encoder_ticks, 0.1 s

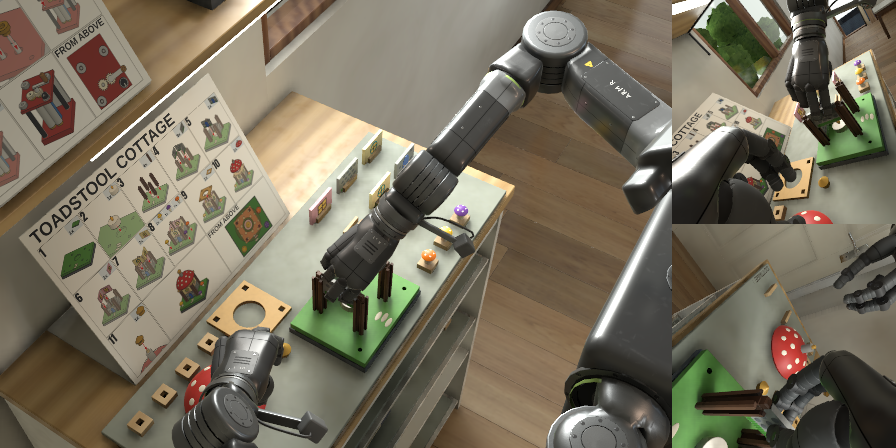R joints 98 28 -102 112 67 -41 0, 443 41 979, 43 -1 -91, 2 100 0, 2, tips 16 38 124, 24 55 126, 7 55 125, -10 42 58, -21 41 52. L joints 85 78 -80 109 127 -50 -48, 428 253 1041, 13 -28 -95, -40 86 -31, 30, tips 14 -24 124, 24 -69 125, 6 -69 125, -10 -40 66, -21 -39 59. Torso joints 307. Base. Camera 41 686 2014, 35 -55 -76, -84 -54 0
3166,2363,886,3320,2806,1584,2044,2,16,38,124,24,55,126,7,55,125,-10,42,58,-21,41,52,3010,2940,1134,3291,3492,1483,1505,30,14,-24,124,24,-69,125,6,-69,125,-10,-40,66,-21,-39,59,307,0,0,2048

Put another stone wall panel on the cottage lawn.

3132,2359,874,3314,2757,1596,2059,0,17,46,121,23,50,124,6,52,124,-10,42,57,-21,40,53,3008,2940,1134,3291,3492,1484,1504,30,15,-24,124,24,-69,125,6,-69,125,-10,-40,66,-21,-39,59,309,0,0,2048
